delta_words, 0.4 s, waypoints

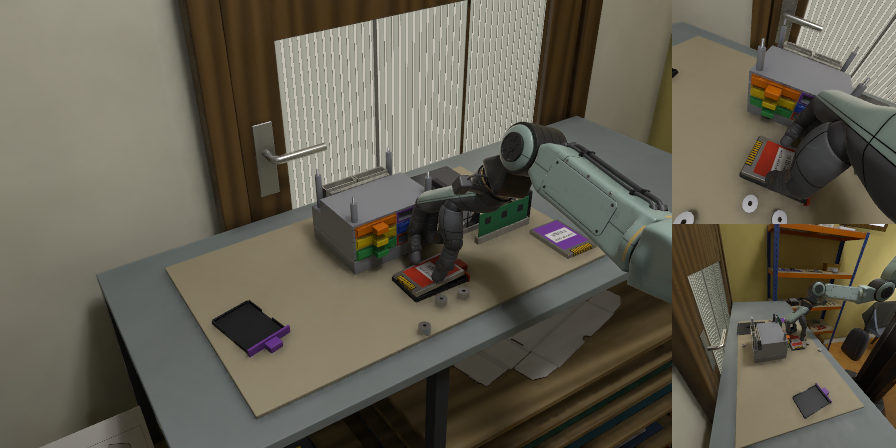R 112 613 844, -26 94 -20, -46 6 88, 26, tips 20 24 149, 20 85 150, 8 54 76, -13 51 68. Base. Camera 654, -3 53 85, 100 6 0

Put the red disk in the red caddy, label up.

R left 1 down 3 away 1 tipnear 1 tipleft 3 close 15t501520496i503479495m500500501r500499500 B500500500
